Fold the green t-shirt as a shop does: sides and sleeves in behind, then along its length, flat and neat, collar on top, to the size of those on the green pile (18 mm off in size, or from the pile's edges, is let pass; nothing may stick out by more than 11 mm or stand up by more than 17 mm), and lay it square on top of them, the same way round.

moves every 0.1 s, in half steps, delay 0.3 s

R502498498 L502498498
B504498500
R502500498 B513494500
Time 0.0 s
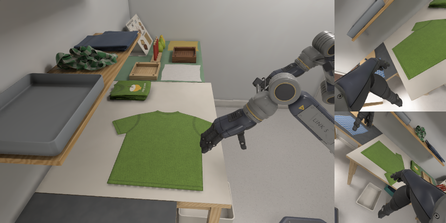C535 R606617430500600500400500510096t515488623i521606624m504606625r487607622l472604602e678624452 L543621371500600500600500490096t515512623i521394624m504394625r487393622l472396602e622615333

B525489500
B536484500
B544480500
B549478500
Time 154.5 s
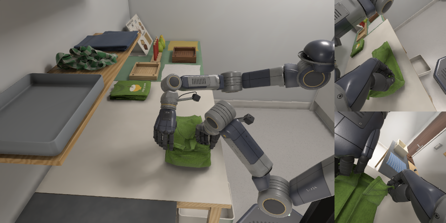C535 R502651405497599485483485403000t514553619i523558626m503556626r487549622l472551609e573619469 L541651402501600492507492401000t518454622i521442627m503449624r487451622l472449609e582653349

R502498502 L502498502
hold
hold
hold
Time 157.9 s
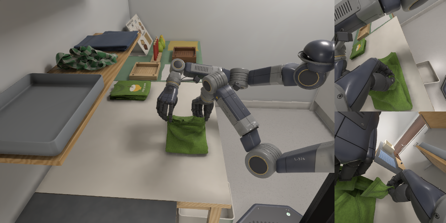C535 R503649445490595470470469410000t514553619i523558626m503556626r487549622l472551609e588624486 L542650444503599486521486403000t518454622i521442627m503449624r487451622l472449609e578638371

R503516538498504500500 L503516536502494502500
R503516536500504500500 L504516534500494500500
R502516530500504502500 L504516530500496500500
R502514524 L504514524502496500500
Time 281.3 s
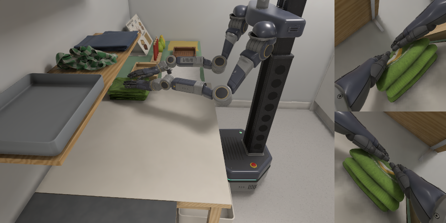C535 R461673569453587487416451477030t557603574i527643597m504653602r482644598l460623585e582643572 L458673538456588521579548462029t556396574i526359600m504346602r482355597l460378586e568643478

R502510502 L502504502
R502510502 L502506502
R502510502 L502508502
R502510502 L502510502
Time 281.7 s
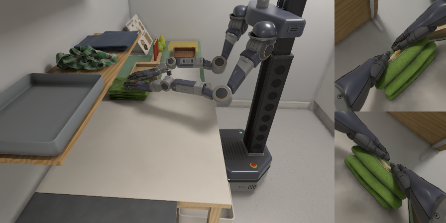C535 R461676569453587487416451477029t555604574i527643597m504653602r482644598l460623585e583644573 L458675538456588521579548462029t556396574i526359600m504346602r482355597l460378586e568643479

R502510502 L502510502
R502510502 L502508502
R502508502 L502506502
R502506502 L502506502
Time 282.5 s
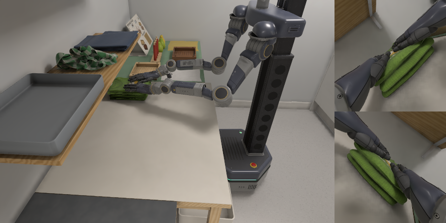C535 R461680569453587487416451477029t555604574i527643597m504653602r482644598l460623585e583646575 L458679538456587521579548462029t556396574i526359600m504346602r482355597l460378586e568644480

R502508502t501499500 L502510502
R502508502 L502508502
R502508502t500500501 L502508502i501497496
R502510502m500500501 L502510502i501497496
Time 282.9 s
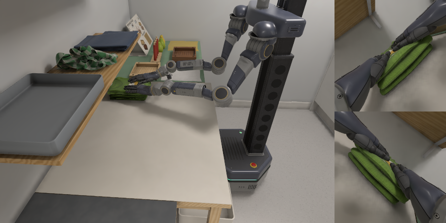C535 R461682569453587487416451477029t556604574i527643596m504653601r482645598l460623585e583646575 L458681538456587521579548462029t556396574i526358599m504346602r482355597l460377586e569644480

Li501497495
R502512502 L500508502t500500501i501498496
L500510502i501498496
R502512502 L502510502i501498495r501501501
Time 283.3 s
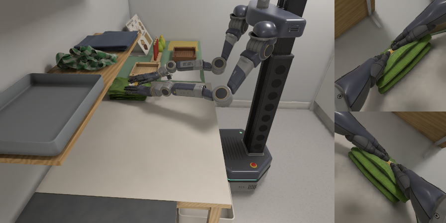C535 R461682569453587487416451477030t556604574i527644596m504654601r482645598l460623585e583647576 L458682538456587521579549462030t556396574i526357598m504346602r482355597l460377586e569644480

R502514502i500500501m500499500 L500512502i501498495l500499498
Rt500499502 L500512500i501497493m500501501
R500514502m500499501r500500499 Li501496492
R500516502i500498502
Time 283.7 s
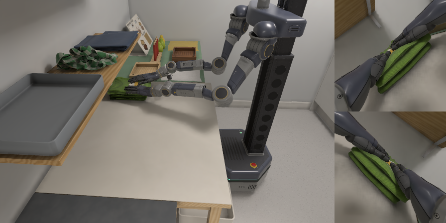C535 R461682568452587487416451478030t555604574i527644596m504654601r482645597l460623585e583647576 L458682539456587521578549462030t556396574i527356597m504346601r482355597l460377586e569644480

Rt501499502i500499501m500498502 L500512500i500501502l499498498
Ri500499501r500500501 Lm501501501r500501501
Rt500499502 Li499502505l499498497
Rt499499502i500499502 Li499503504
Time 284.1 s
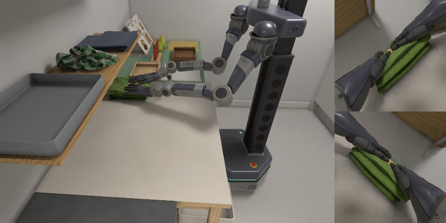C535 R461682568452587486416450478030t556604574i527644597m504654601r482645596l460623585e583647576 L458682539456587521578549462032t556396574i528352589m504346601r482355597l461378587e568644480

Rt501498502m501499502 Ll500500499
Rt500499502r500499501 Lt499500502i500502502l500501501
R502514502i500499501 L500510500
R502510502i499500500 L500506500t500501502
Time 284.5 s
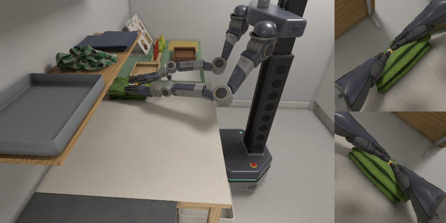C535 R461682568452587486416450478030t556604574i527644597m504653602r482645597l460623585e583647576 L458682539456587521578549462030t556396574i527356596m504346602r482355597l460376584e568644480

R502504504504500496500i500499500 L500500500i500501501
R502496504t501499502i500498501 L500492500t498500501m500501501
R502486504m500499501 L502482500i500501501
R502476502t500499501 L502472500t497499500r501501501
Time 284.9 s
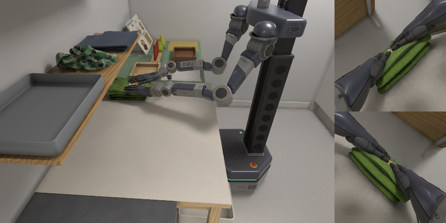C535 R461682568453587487416451478030t556604575i526644596m505653602r482645597l460623585e583647576 L458682539456587521579549462031t557397575i527356596m504347602r482355597l460377585e568644480

R502468502502498500500 L502466502498500500500r501500500
R502464502t499501499i500501500m500501499 L504464502t500500499m500499499r500499500
R502464502 L504466502t501500499i500499500
R502468502i500501499 L502466500
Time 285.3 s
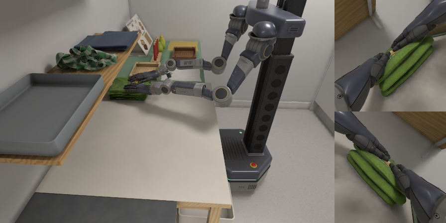C535 R461679569454588488415452477030t556603576i527642598m505652603r482645598l460623585e583645574 L457678538457588521579548462029t554396575i527357597m505347602r483356598l460377585e569644480

R502468504t499501499 L502466500r500500499
R502468502 L502468500r500501500
R502468502e492482488 L502468500
R502468502 L502468500500498500500
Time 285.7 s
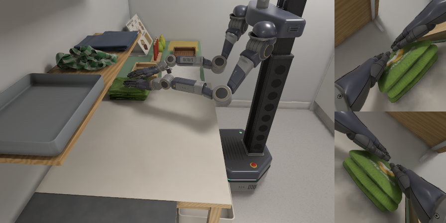C535 R461671569454588488415452476030t556604575i527643597m505653602r482645598l460623585e582642572 L458670538457588520579548462030t555396574i527356597m505346602r483355598l460377585e568643479

R502468504 L500468500r500499500
R502468506 L500468500500498500500
R500468506 L500468500
R500468506 L500468500500498500500
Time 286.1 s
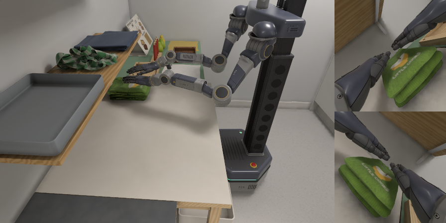C535 R461665569454588488416452476030t555604574i527644596m505653602r482645598l460623585e581640570 L458664538456588520579548463030t555396574i527356597m505346602r483356598l460377585e567642478

R500468506 L500468498e490482494
R500468506 L500468498500498500500
R500468508 L500468496
R500468508 L498468498500498500500
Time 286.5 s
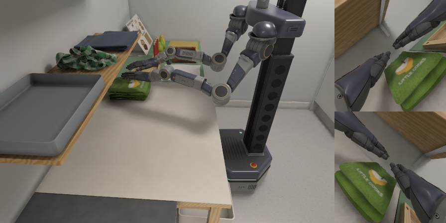C535 R460658570454588488415452476030t555604574i527644596m505653602r482645598l460623585e580637569 L457658537456588520580548464030t555396574i527356597m505346602r483355598l460377585e566640477

R500468508500500498500 L498468496
R500470508e486478494 L500468498
R500470508e488480496 L498468496498498500500
R500474508e490484498 L498472496
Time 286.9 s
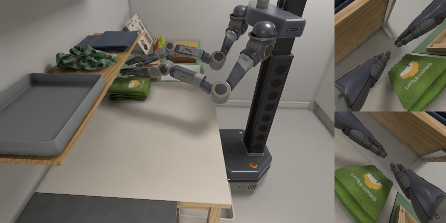C535 R460651571454588488415453476030t555604574i527644596m505653602r482645598l460623585e578634568 L456651536456588519580548465030t555396574i527356597m505346602r483355598l460377585e564636476

R500476508 L500478498500498500500
R500484506 L500484498
R500488504 L500488498
hold
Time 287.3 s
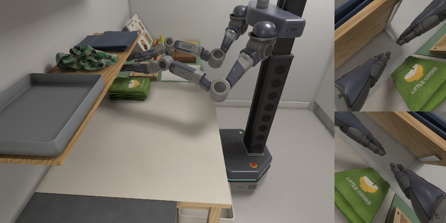C535 R459646572455588488415453476030t555604574i527644596m505653602r482645598l460623585e576630567 L455645535456588518581547465030t555396574i527356597m505346602r483355598l460377585e563633475

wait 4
L502500502
hold
hold
hold
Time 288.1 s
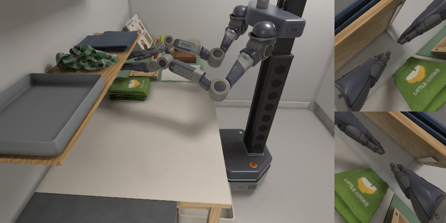C535 R459644573455588488415453476030t555604574i527644596m505653602r482645598l460623585e575629567 L455643534456588518581548466030t555396574i527356597m505346602r483355598l460377585e562632475

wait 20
R498502502 L498502504
R492504502 L492506504
R484510502498502502500 L488510506500498500500
R480514502 L484514506
R478520504500502500500 L480518508
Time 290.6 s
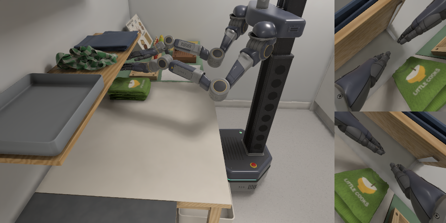C535 R458644573455588488415453475030t555604574i527644596m505653602r482645598l460623585e575629567 L454644534456588518581547466030t555396574i527356597m505346602r483355598l460377585e562632475

R476520504500502500500 L476522506500498502500
R476522504498504502500 L478522506
R478524502 L480524506
R480526502500502502500 L482524506500498500500
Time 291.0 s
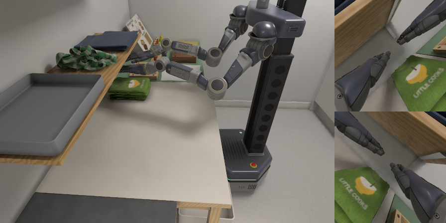C535 R453648573454588488415453477030t555604574i527644596m505653602r482645598l460623585e573629569 L450648535456588518581547467030t555396574i527356597m505346602r483355598l460377585e560632478

R480526502500502502500 L484526506
R482526504498504502500 L486528506500498502500e490498514
R484526502 L486528504500498502500
R488528502500502500500 L488526504
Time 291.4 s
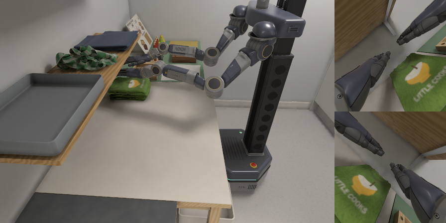C535 R448654573453588489415452479030t555604574i527644596m505653602r482645598l460623585e570630572 L445654536456588517582548468030t555396574i527356597m505346602r483355598l460377585e558632482

R490528502 L492526504
R490530502e488498516 L494530504500498500500
R490530502e486498518 L492532504
R492532502e488502518 L494532504
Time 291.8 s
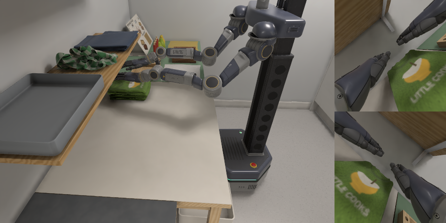C535 R444660573453588489415452481030t555604574i527644596m505653602r482645598l460623585e567630575 L442660537455588517582548469030t555396574i527356597m505346602r483355598l460377585e556632485

R494534504 L496532504
R496530502 L498528504
R498524502 L498524502
R500518500 L500518502
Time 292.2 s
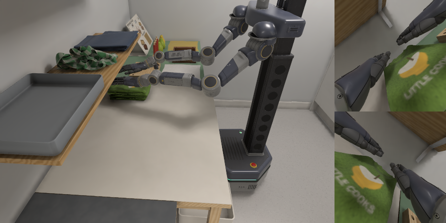C535 R442667573453588489415452481030t555604574i527644596m505653602r482645598l460623585e565631579 L440667537455588517582548469030t555396574i527356597m505346602r483355598l460377585e555633488

R500512502 L502512502
R502506502
L504500502
hold
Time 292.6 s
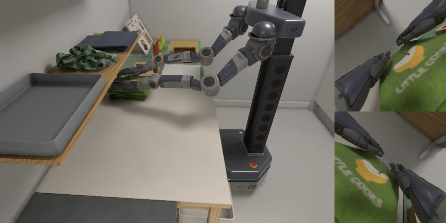C535 R440673573453588489415452481030t555604574i527644596m505653602r482645598l460623585e564632581 L438673537455588517582548469030t555396574i527356597m505346602r483355598l460377585e555634490

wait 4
L506496502
hold
hold
hold
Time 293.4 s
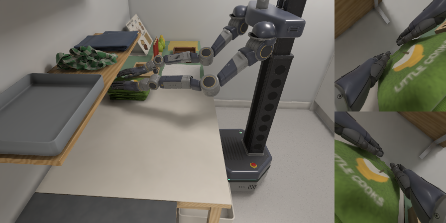C535 R440673573453588489415452481030t555604574i527644596m505653602r482645598l460623585e564633582 L438673537455588517582548469030t555396574i527356597m505346602r483355598l460377585e555635491

R502502502 L504500502
R502506502 L504506502
R502512502 L504510502
R502512502 L504510502
R504512502 L504508502
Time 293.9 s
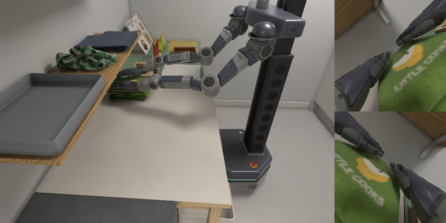C535 R440674573453588489415452481030t555604574i527644596m505653602r482645598l460623585e563633582 L439674537455588517582548469030t555396574i527356597m505346602r483355598l460377585e555635490

R504512502 L504508504
R502512502 L504508502
R502510502 L504510502
R502512500 L504510502
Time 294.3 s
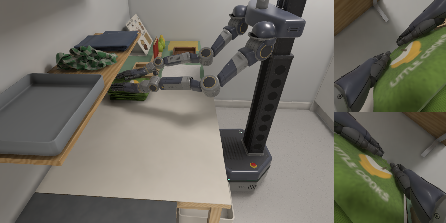C535 R440677573453588489415452481030t555604574i527644596m505653602r482645598l460623585e563634583 L439676537455588517582548469030t555396574i527356597m505346602r483355598l460377585e555635491

R502512500 L504510502
R504510502 L504510502
R504510502 L504508502
R502510502 L504508502
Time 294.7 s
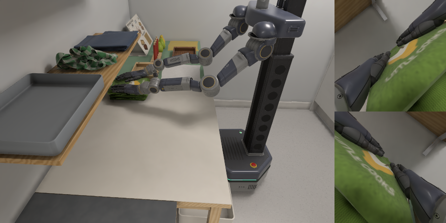C535 R440680573453588489415452481030t555604574i527644596m505653602r482645598l460623585e563634585 L439679537455588517582548469030t555396574i527356597m505346602r483355598l460377585e555636493

R502512502 L504510502
R504512500 L504512502
R504516502500500500500 L504512502
R502518502 L504516502t501500500
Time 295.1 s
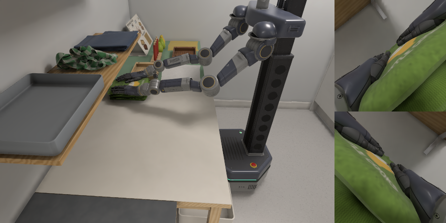C535 R440681573453587489415451481029t555604574i527644596m505653602r482645598l460623585e562635586 L438681537455587517582548469030t555396574i527356597m505346602r483355598l460377585e555637494

R502520500 L504518502r500500499
R502522500t500499502 L502518502
L502520500r499500498
R502524500t500498503 L502522500t499500501r499500499
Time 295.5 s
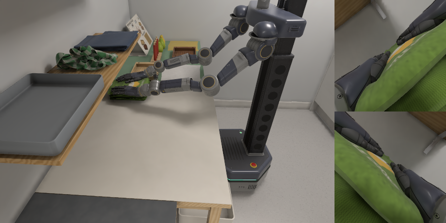C535 R440682573452587489415451482029t555605573i527644596m505654602r482645598l460623585e562635587 L439682537454587517582549470030t556396574i527356597m505346602r483355597l460377585e555637495

Rt501498503m499500500 L502524500r499500498
Rt500498503 Lt500501502r500500497
R502524500 L502526500
Rm500499500 Lt499501502i500500499r500497493
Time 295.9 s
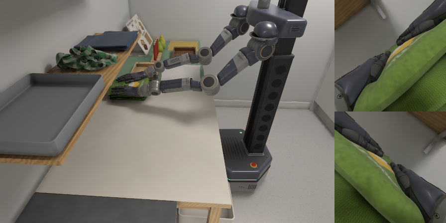C535 R440682573452587489415451482029t556605573i527644596m505654602r482645598l460623585e561635588 L439682538454587517582549470030t557396573i527356597m505346602r482357600l460377585e555637496

Rt500498503 Li500500499r500497494
R502526498 Lr500499500
L504526500i500500499r500501504
Li500500498
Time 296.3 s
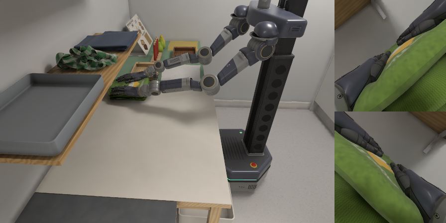C535 R440682574453587489414451482029t556604574i527644596m504653602r482645598l460623585e561634588 L438682538454587518582549470030t556396574i527357598m505346602r482354594l460377585e555637497

Li500500497
Rt500498504
Rm499500501 Li501497493
Rt499498504 Li501497495
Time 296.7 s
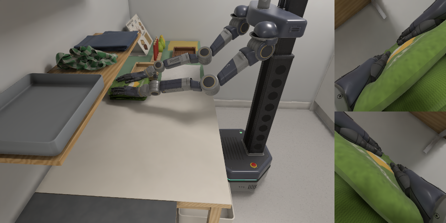C535 R440682574453587489414451483029t556604574i527644596m505653601r482645598l460623585e561634588 L438682538454587518582549470029t556396574i526358599m505346602r482354596l460377585e555637497

Rm500500501 L502528500i500499500
R502524502 Lt499501502i500502504
R502524500 Li499503505r500501501
Li500502503
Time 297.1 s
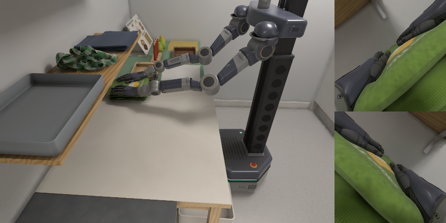C535 R440682573452587489415451483030t556604575i527644596m504654602r482645598l460623585e561634588 L438682537454587518582549470031t556396574i527355593m505346601r482355597l460377585e555637497

R502526500t499499503 Li500500501
Rm500499500 Li500499500
Lt499500501
Rt500498503
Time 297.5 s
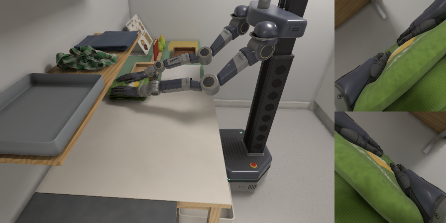C535 R440682573452587489414451483030t556604575i527644596m504654602r482645598l460623585e561634588 L438682537454587518582549470030t555396575i527357597m505346601r482355597l460377585e555637497

hold
Rt500498503 L504528500r501500500
R502528500t499498503
hold
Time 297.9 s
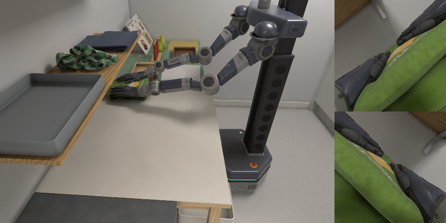C535 R440682573452587489415451483029t556604574i527644596m504653602r482645598l460623585e561635588 L438682538454587518582549470030t556396574i527356597m505346601r482355597l460377585e555637497

R502526498 Lr500500501
hold
L504526500
Lr500500499
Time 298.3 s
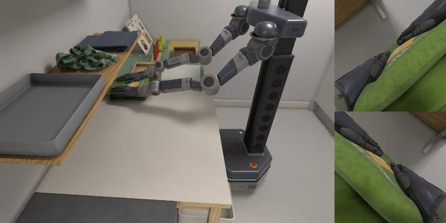C535 R440682574453587489414451483029t555604574i527644596m505653602r482645598l460623585e561634588 L438682538454587518582549470030t555396574i527356597m505346601r483355597l460377585e555637497

hold
R504528498 Lr500499498
Lr500499498
Rm499500501 L504528500
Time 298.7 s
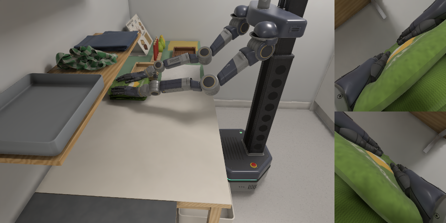C535 R440682574453587488414451483030t555604574i527644596m505653602r482645598l460623585e561634588 L438682538454587518582549470030t555396574i527356597m505346601r483355598l460377585e555637497

Lt500501502
Lr499498496
R502526496 Lr499498495
hold
Lt500501501r500497494
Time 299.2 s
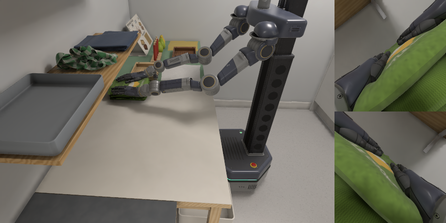C535 R440682574453587488414451483030t555604574i527644596m504654602r482645598l460623585e561634588 L438682538454587518582549470030t556396574i527356597m505346601r483356599l460377585e555638497

Lr501500500
Lt499501501r500500502
hold
L504528502t500501502r500502503
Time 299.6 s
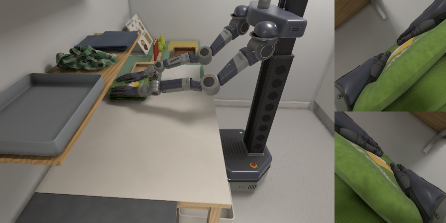C535 R440682574453587488414451483030t555604574i527644596m504654602r482645598l460623585e561634588 L439682538454587518582549470030t556396574i527356597m505346601r482354594l460377585e555638497

R504524498t499498503m500500501 L504524502
R504520498 L504520502
R504512496t498499503 L504512500
R504502496506498502500t497500503m500502498 L504502500
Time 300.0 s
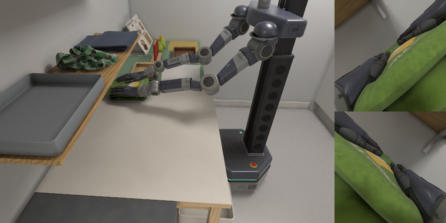C535 R440682574452587488415451483030t555604574i527644596m504653602r482645598l460623585e561635588 L438682537455587518582549470030t555396574i527356597m505346601r482354596l460377585e554637497

R504490496t496500502 L504490502t500501501
R504478498t497500501m501502496 L504478502496500502500
R504468500m500500499 L504468500
R506462500502500502500m500499501 L506460500t500500499
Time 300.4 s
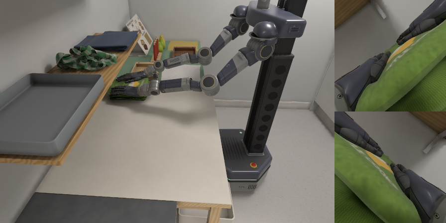C535 R440682574453587489414452482030t553604575i527644596m504653603r482645598l460623585e562635587 L438682537455588517582548470031t555397575i527356597m505346601r482355597l460377585e555637495

R508462500t502501499 L508460500t500499499
R506462500t503501498 L508462502
R506466502500498500500t504500498 L506464502e496484488
R506468502 L506466500e496484488
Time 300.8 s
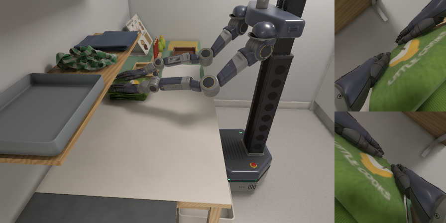C535 R440676573452587491415451480030t550604576i527644596m504655600r482645598l460623585e564634583 L438676537454588516582548469031t555397575i527356597m505346602r482355598l460377585e555636492

R508468502 L508468500500502500500
R510468500500498500500 L510470500
R512470500 L512468500
R514470500e504490486 L514470500
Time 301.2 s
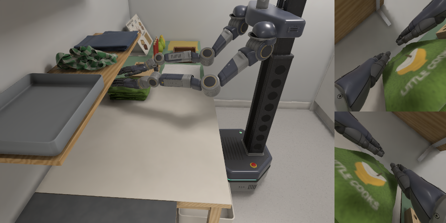C535 R441669573452587490415451480030t555604574i527644596m504654602r482645598l460623585e565633580 L439669537454587516582548469030t555396575i527356597m505346601r482355598l460377585e555633489

R516470500500498500500e506490486 L514470500500502500500
R518470502 L516470498
R520472502 L518472500
R522474502500498500500 L520472498
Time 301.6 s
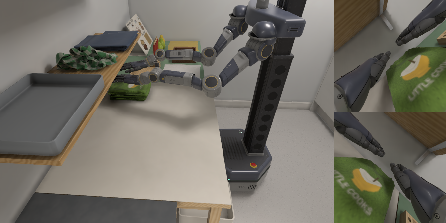C535 R443662573452587490415451479030t555604574i527644596m504654602r482645598l460623585e566631577 L441662537454587516581548468030t555396575i527356597m505346601r482355598l460377585e556633486

R522474500 L522472500500502500500
R524472500 L524472498
R526472500500498500500 L524472498
R528474500 L526474498
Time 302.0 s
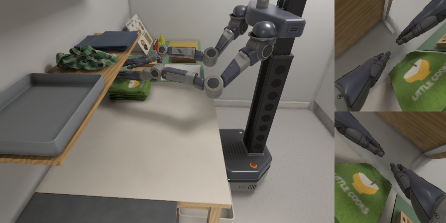C535 R447656573452587489416451478030t555604574i527644596m504654602r482645598l460623585e569631574 L444656536454587517581549467030t555396575i527356597m505346602r482355598l460377585e558632483

R530476500 L528476498500502498500
R530476500500498500500 L530476498
R530476500e510494486 L528476498
R528480500 L526480498
